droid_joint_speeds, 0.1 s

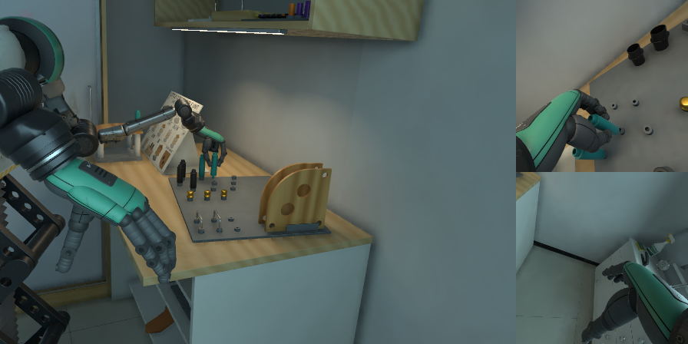R joints -4 54 42 103 64 -87 -12, 402 -548 1035, 0 0 -100, 100 0 0, 96, tips 15 -12 123, 21 106 124, 4 106 125, -13 107 122, -28 104 102. L joints 20 23 10 94 13 -74 11, 553 424 891, 5 2 -100, -94 -35 -5, 15, tips 15 -32 124, 24 -61 126, 6 -62 125, -9 -40 58, -21 -40 52. Torso joints 301. Base. Camera 494 -1023 1303, 14 95 -29, 99 -12 8

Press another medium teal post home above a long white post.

[0.00, 0.00, 0.00, 0.00, 0.00, 0.00, 0.00, 0.00, 0.000, 0.000, 0.000, 0.000, 0.000, 0.000, 0.000, 0.000, 0.000, 0.000, 0.000, 0.000, 0.000, 0.000, 0.000, -0.25, 0.09, 0.25, 0.69, 0.05, -0.56, 0.11, 1.00, 0.000, 0.000, 0.000, 0.000, 0.000, 0.000, 0.000, 0.000, 0.000, -0.009, -0.007, -0.007, 0.000, 0.000, 0.000, 0.000, 0.000, 0.000, 0.00]
